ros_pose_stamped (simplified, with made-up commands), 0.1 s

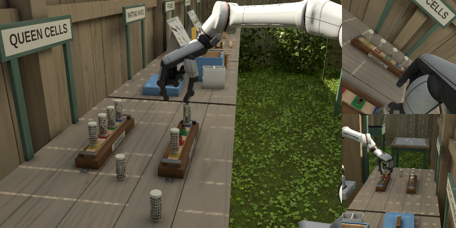R 583 -280 142, 4 0 -100, 100 3 4, 27, tips 21 32 177, 22 101 179, 9 61 105, -14 57 93, -31 57 83. Camera 365 719 471, 21 -91 -36, -97 -23 0
pose: {position: {x: 0.5826, y: -0.2799, z: 0.1416}, orientation: {x: 0.697, y: 0.717, z: 0.013, w: 0.014}}
gripper: {position: 0.0273}
thumb: {thumb_x: 0.0213, thumb_y: 0.0325, thumb_z: 0.1767}
index: {index_x: 0.0215, index_y: 0.1009, index_z: 0.1786}
middle: {middle_x: 0.0089, middle_y: 0.0613, middle_z: 0.1052}
ring: {ring_x: -0.0141, ring_y: 0.0569, ring_z: 0.0935}
little: {little_x: -0.0309, little_y: 0.0574, little_z: 0.0826}

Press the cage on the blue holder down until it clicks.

pose: {position: {x: 0.5817, y: -0.2799, z: 0.1329}, orientation: {x: 0.697, y: 0.717, z: 0.014, w: 0.016}}
gripper: {position: 0.0269}
thumb: {thumb_x: 0.0214, thumb_y: 0.0325, thumb_z: 0.1767}
index: {index_x: 0.0216, index_y: 0.1006, index_z: 0.1785}
middle: {middle_x: 0.0087, middle_y: 0.0615, middle_z: 0.1057}
ring: {ring_x: -0.0140, ring_y: 0.0570, ring_z: 0.0931}
little: {little_x: -0.0303, little_y: 0.0565, little_z: 0.0830}
